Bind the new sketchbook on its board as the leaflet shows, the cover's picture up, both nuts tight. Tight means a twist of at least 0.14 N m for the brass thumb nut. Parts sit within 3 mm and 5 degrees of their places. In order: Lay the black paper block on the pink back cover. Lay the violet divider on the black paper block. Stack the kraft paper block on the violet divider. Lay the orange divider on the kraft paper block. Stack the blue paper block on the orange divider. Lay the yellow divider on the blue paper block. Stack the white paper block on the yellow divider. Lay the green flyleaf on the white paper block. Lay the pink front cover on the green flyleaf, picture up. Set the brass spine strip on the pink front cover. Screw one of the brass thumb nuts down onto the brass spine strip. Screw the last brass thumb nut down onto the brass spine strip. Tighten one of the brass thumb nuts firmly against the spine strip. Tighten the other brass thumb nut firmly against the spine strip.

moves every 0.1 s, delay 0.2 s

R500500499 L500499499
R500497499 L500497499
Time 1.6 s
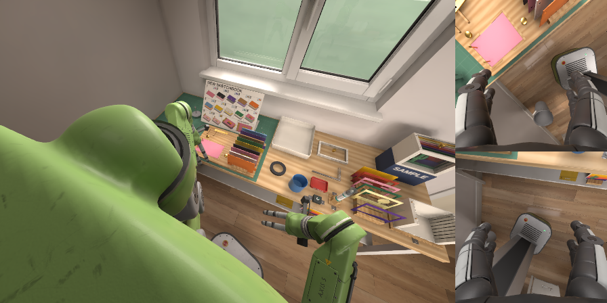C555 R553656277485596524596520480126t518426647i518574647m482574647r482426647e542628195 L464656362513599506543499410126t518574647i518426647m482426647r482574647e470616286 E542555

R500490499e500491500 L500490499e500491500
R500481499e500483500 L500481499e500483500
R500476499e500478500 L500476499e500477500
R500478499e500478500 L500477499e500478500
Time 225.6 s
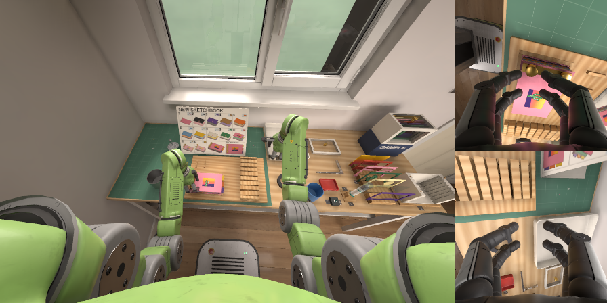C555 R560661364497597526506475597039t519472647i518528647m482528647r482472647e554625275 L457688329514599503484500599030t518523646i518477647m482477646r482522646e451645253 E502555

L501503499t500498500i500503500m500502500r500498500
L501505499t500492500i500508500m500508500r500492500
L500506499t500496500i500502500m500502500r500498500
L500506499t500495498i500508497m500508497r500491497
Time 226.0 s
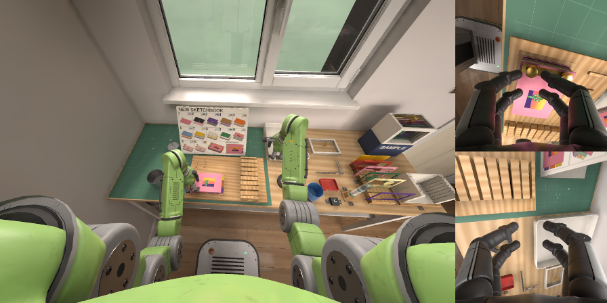C555 R560661364497597526506475597039t519472647i518528647m482528647r482472647e554625275 L457689329514599503484500599027t518522646i518479647m482478646r482521646e451645253 E502555

Lt500493498i500512496m500512496r500488496
L500501499t500492497i500513496m500512496r500488496
Lt500492497i500513496m500509497r500492497
Lt500490497i500515495m500507498r500494498
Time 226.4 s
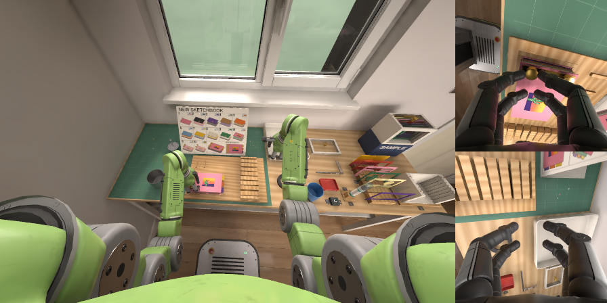C555 R560661364497597526506475597039t519472647i518528647m482528647r482472647e554625275 L457691330514599503484500599017t518517646i518484646m482491643r482508643e451645252 E502555

L500500499500503500500t500489496i500516494m500506498r500494498
L500500498500510500500t500488496i500517493m500507497r500493497
L500501496500519500500t500487495i500519492m500508496r500491496
L500500495500527500500
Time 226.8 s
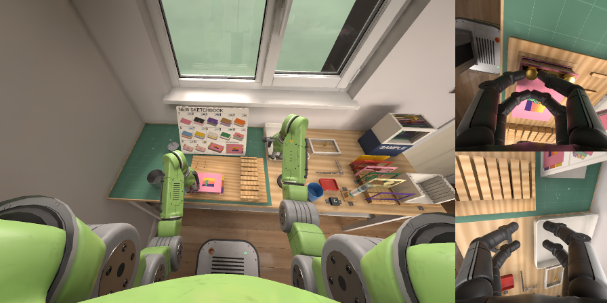C555 R560661364497597526506475597039t519472647i518528647m482528647r482472647e554625275 L457691329514599502490500599017t519516646i518484646m482494643r482506643e451645253 E502555

L499500495500530500500t500486494i500521491m500510495r500490495
L499500496500525500500t500485494i500522491m500511495r500489495
L500500497500515500500t499484494i500523490m500512494r500488494
L500500498500507500500t499483493i500525489m500513493r500486493
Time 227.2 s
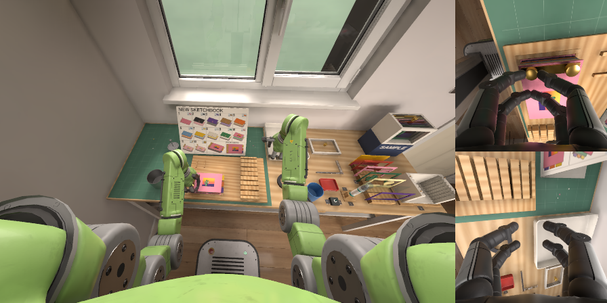C555 R560661364497597526506475597039t519472647i518528647m482528647r482472647e554625275 L456691328513599497527500596016t519516646i518484646m482494642r482506642e451644254 E502555

hold
hold
hold
L501500498500506500500
L501500497500514499500
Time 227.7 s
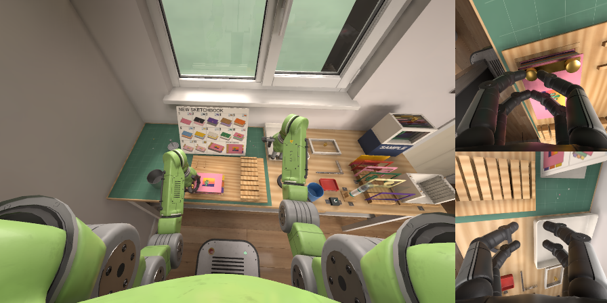C555 R560661364497597526506475597039t519472647i518528647m482528647r482472647e554625275 L456691327513599496532500595016t519516646i518484646m482494642r482505642e451644254 E502555

L500500496500524499500
L499500495500531500500
L499500495500528500500
L500500495500521500500
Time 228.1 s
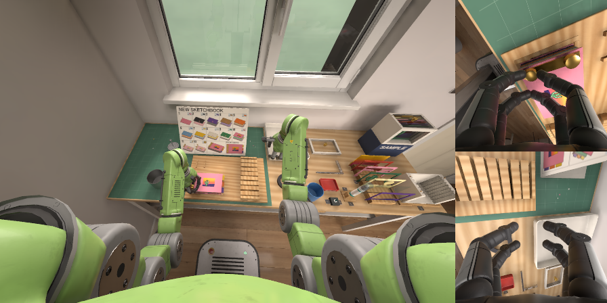C555 R560661364497597526506475597039t519472647i518528647m482528647r482472647e554625275 L456691327512599493554499584015t519515646i518485646m482494642r482505642e452643255 E502555

L502500496499511500500
L503500496499505500500
hold
Li501524489m500514493
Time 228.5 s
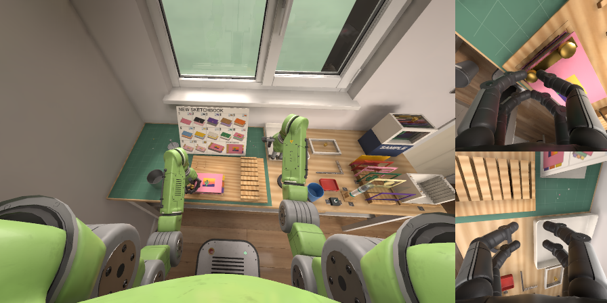C555 R560661364497597525506475597039t519472647i518528647m482528647r482472647e554625275 L455691326510599491572500569013t520515646i518486646m482494642r482505642e452642255 E502555

Li501523489
Lt499486493i501522489m500513493r500487493
Lt499494497i501510496m500506497r500494497
Lt500501500i500499500m500500501r500499500
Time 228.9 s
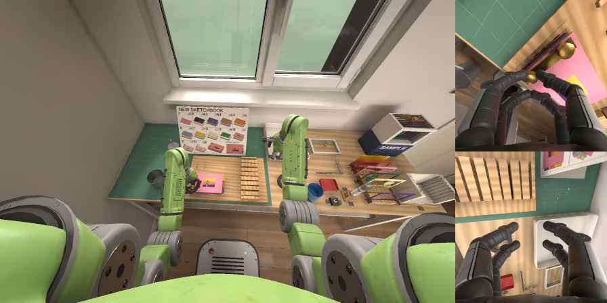C555 R560661364497597526506475597039t519472647i518528647m482528647r482472647e554625275 L455691326509599490573500568011t519514645i518487645m482494642r482505642e452642256 E502555

Lt500501500i500499500m500499500r500501500
Lt500502500i500499500m500499500r500501500
Lt500502500i500499500m500498499r500502500
Lt500503500i500498500m500497500r500503500
Lt499506501i500495500m500490502r500510502
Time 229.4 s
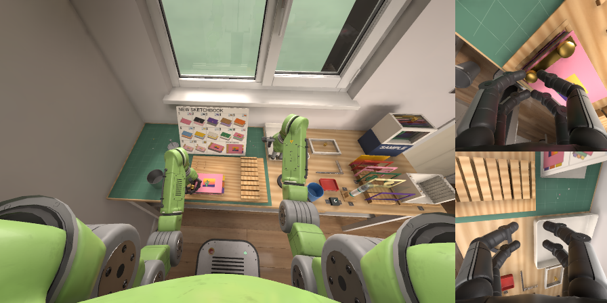C555 R560661364497597526506475597039t519472647i518528647m482528647r482472647e554625275 L455691326509599490573500568018t519517645i518483646m482492643r482507643e451642256 E502555

Lt499506501i500494500m500489503r500512503
Lt499503501m500490503r500511503
Li500498501m500494502
L500498500501498500500m500496501r500504501
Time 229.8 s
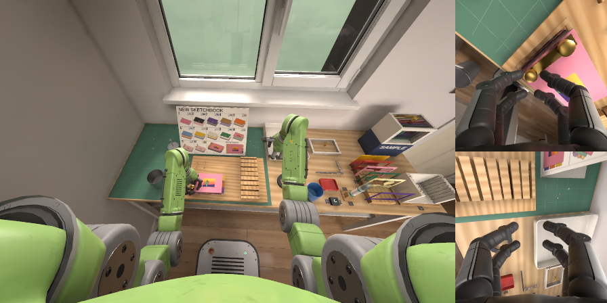C555 R560661364497597526506475597039t519472647i518528647m482528647r482472647e554625275 L456691325510599490573500568029t519523646i518478646m482483645r482517645e451642256 E502555

L500495500501494500500
L501491505500487500500
L502489513500477500500
L503491524500467500500
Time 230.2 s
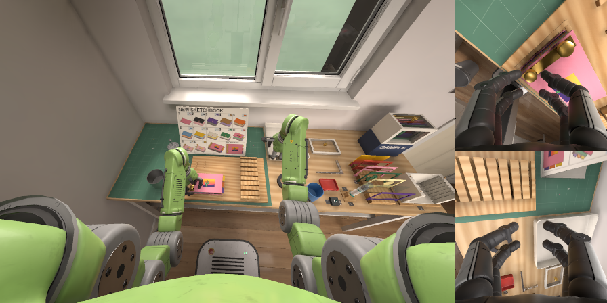C555 R560661364497597526506475597039t519472647i518528647m482528647r482472647e554625275 L456691326510599491571499571031t518523647i518477647m482478646r482522646e451642255 E502555

L504495533500460500500
L504498536500456500500
L503500533500455500500
L502502524501462500500
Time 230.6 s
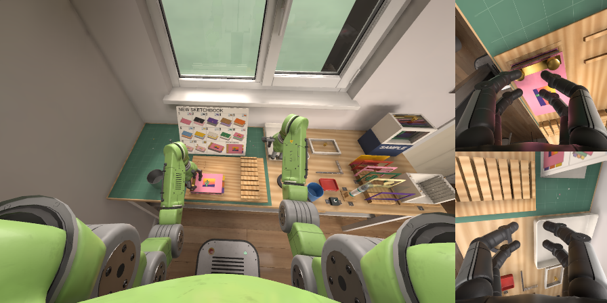C555 R560661364497597526506475597039t519472647i518528647m482528647r482472647e554625275 L457687337513599496528500596030t518523647i518477647m482478646r482523647e451642265 E502555

L501501513501472500500
L500501504501484500500
L500499501501493500500
hold
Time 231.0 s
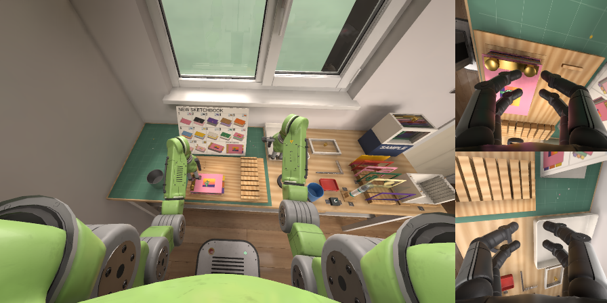C555 R560661364497597526506475597039t519472647i518528647m482528647r482472647e554625275 L458688345513599502483500599030t518523647i518477647m482478646r482523647e451642268 E502555

hold
L500500499
L500502498
L500503498t500497500i500504499m500502500r500497500
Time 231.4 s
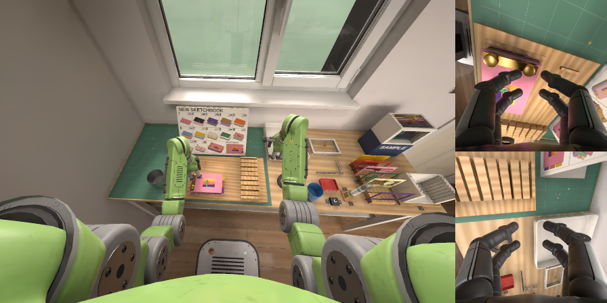C555 R560661364497597526506475597039t519472647i518528647m482528647r482472647e554625275 L458688346513599504477499597030t518523647i518477647m482478646r482523647e451643269 E502555

L501505497t500491500i500510499m500508500r500492500
L501506497t500498499i500503499m500502499r500497499
L501505498t500493497i500511496m500511496r500489496
L500503499t500496498i500508497m500507497r500493497
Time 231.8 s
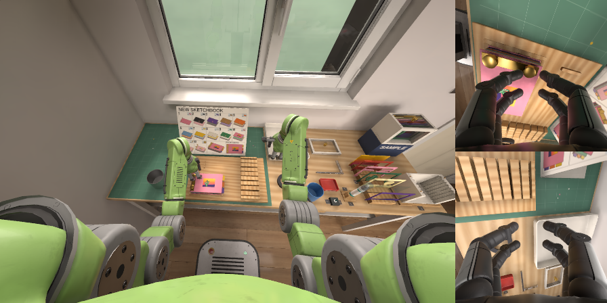C555 R560661364497597526506475597039t519472647i518528647m482528647r482472647e554625275 L458690346513599504478500597019t518517647i518482646m482482646r482518647e451643268 E502555

Lt500495499i500509498m500507498r500493498
L499501500t500495499i500510497m500504499r500496499
Lt500493498i500512497m500505499r500495499
L500501499500502499500t500492497i500514495m500506498r500495498
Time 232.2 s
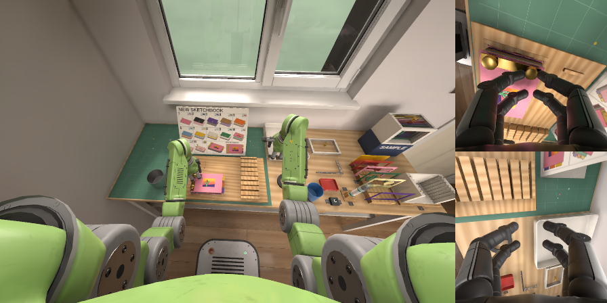C555 R560661364497597526506475597039t519472647i518528647m482528647r482472647e554625275 L458691346513599504477499597018t518516646i518483646m482489643r482510643e451643268 E502555

L500501498500509499500t500491497i500516495m500505498r500495498
L500501497500518500500i500517494m500505498r500495498
L500501496500527500500t500490496i500518493m500506497r500494497
L499501495500531500500t500489496i500519492m500507497r500493497
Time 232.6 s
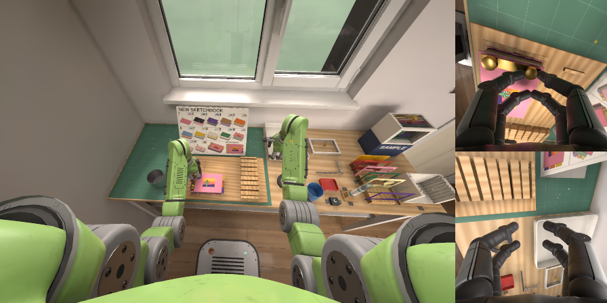C555 R560661364497597526506475597039t519472647i518528647m482528647r482472647e554625275 L458691345514599502485500599017t518516646i518483646m482493642r482507642e451643268 E502555

L498501496500526500500t500488496i500521492m500508497r500492497
L499500497500517500500t500487495i500522491m500509496r500491496
L500500498500508500500i500523490m500510495r500490495
Lt499486494i500525489m500511494r500489494
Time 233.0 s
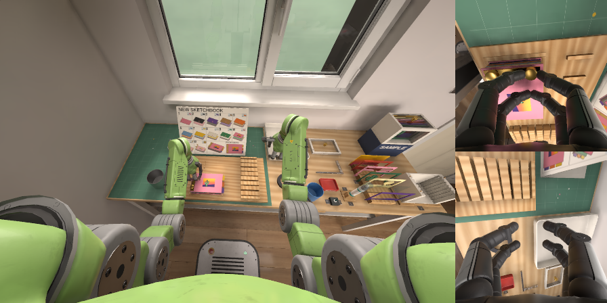C555 R560661364497597526506475597039t519472647i518528647m482528647r482472647e554625275 L458691344513599497521500598016t519515646i518483646m482494642r482506642e451642269 E502555

Lt499485494i500526488m500512494r500488494
hold
L500500499500502500500
L500500498500507500500
L500500497500514500500
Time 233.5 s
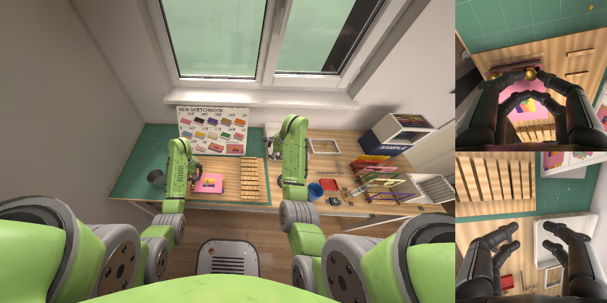C555 R560661364497597526506475597039t519472647i518528647m482528647r482472647e554625275 L458691344513599497525500597016t519515646i518483646m482494642r482506642e451642269 E502555

L499500496500524499500
L499500495500531499500
L498500496500528500500
L499500497500521500500
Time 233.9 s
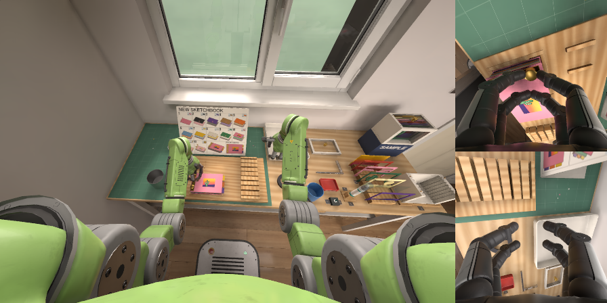C555 R560661364497597526506475597039t519472647i518528647m482528647r482472647e554625275 L458691342513599494548499588016t519515646i518483646m482494642r482506642e451641270 E502555

L501500498500511500500
hold
L502500498
hold
